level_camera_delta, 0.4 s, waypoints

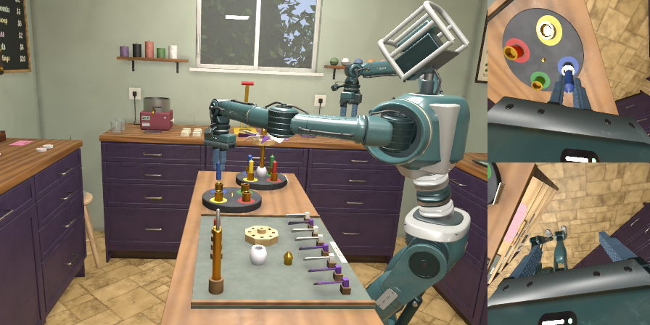R 454 228 1725, 0 100 0, 58 0 81, 110. L -73 368 1395, 0 100 -1, -80 1 60, 17. Base. Camera 1368, 1 24 97, 100 -4 0

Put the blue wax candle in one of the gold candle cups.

R500500500 L501503500500500500483 B500500500
